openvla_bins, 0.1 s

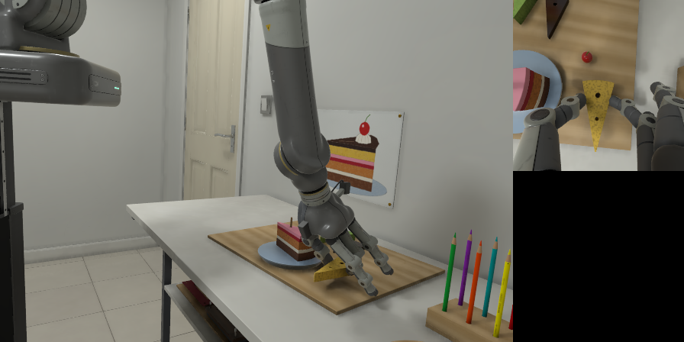R 179 199 823, 34 84 43, 65 12 -75, 37, tips 0 -33 176, 30 97 175, 0 28 178, -30 97 175. Base. Camera 365, 6 -99 -15

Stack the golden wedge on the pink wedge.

127 117 128 127 147 131 38 128 128 128 128 127 128 128 128 128 128 127 128 128 128 128
